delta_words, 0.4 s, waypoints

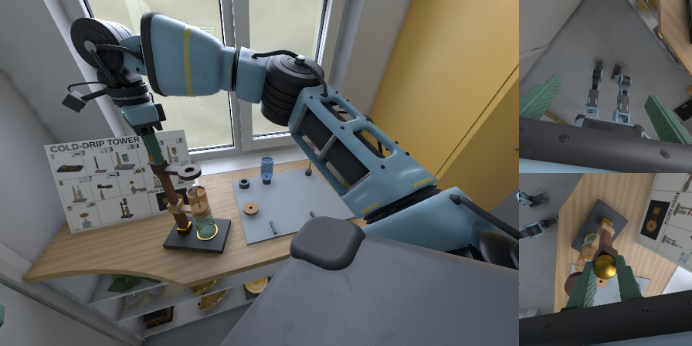R -247 208 357, 1 100 0, -67 0 74, 26. L -252 166 -3, 0 100 0, 67 0 74, 110. Base. Head -48 36. Camera 517, 0 59 81, 100 0 0

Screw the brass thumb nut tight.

R left 1 up 1 cw 52 close 3 L right 0 tipaway 0 B500500500
